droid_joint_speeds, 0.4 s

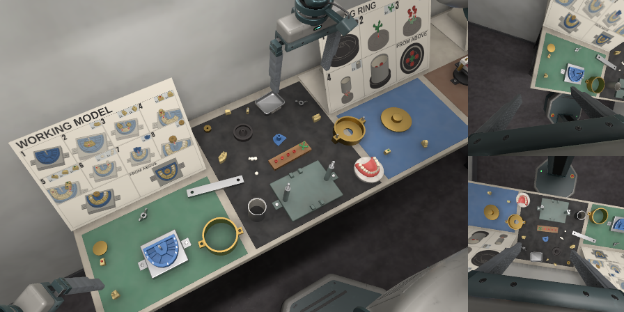R joints 121 16 -96 81 -61 97 -115, 601 -37 1188, 0 0 -100, 0 100 0, 128. L joints 60 101 -47 101 112 -93 26, 398 617 1045, 12 -24 -96, 34 -90 27, 128. Torso joints 661. Base. Camera 162 344 1810, 45 -20 -87, -47 -88 -4

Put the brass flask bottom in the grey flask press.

[0.00, 0.00, 0.00, 0.00, 0.00, 0.00, 0.00, 0.00, 0.52, -0.26, -0.51, -0.04, -0.17, -0.11, -0.06, 0.00, -0.001, 0.000, 0.000, 0.000]
